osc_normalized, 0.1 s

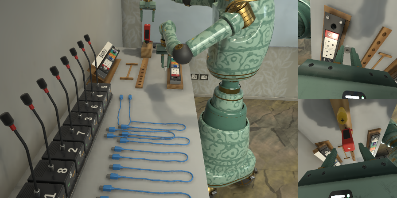R 534 -421 1053, 0 34 -94, -100 -1 0, 68. L 391 61 903, 2 0 -100, 99 10 1, 20. Base. Camera 382 1554 1474, 6 -88 -47, -100 -7 1

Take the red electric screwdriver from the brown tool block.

[0.000, 0.000, 0.000, 0.000, 0.000, 0.000, -0.24, -0.093, 0.065, -0.013, 0.000, -0.006, -0.046, 1.00, 0.000, 0.000, 0.000]
